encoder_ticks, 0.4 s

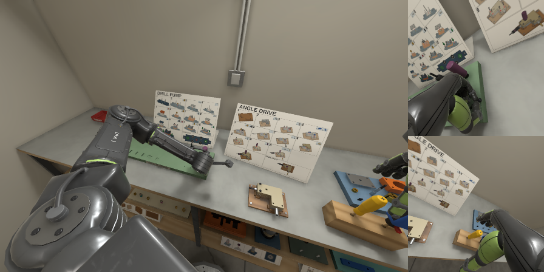R joints 92 52 -64 121 -110 98 -117, 457 -192 314, 0 0 -100, 100 0 0, 96, tips 15 -12 123, 21 106 124, 4 106 125, -13 107 122, -28 104 102. L joints 86 55 -120 120 33 -77 118, 434 283 19, -1 1 -100, -82 -57 0, 0, tips 17 -37 106, 19 -52 108, 7 -44 74, -10 -40 66, -21 -39 59. Torso joints 460. Base. Head 36 40. Camera 92 50 598, 62 45 -64, 58 -81 0
3090,2636,1321,3421,799,3165,713,96,15,-12,123,21,106,124,4,106,125,-13,107,122,-28,104,102,3028,2678,683,3414,2427,1167,3386,0,17,-37,106,19,-52,108,7,-44,74,-10,-40,66,-21,-39,59,460,0,0,2048,2452,2502

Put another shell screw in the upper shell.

3090,2636,1322,3421,799,3165,713,96,15,-12,123,21,106,124,4,106,125,-13,107,122,-28,104,102,3030,2679,685,3416,2430,1165,3385,0,18,-41,104,20,-48,105,7,-44,69,-10,-40,62,-20,-39,56,460,0,0,2048,2454,2502
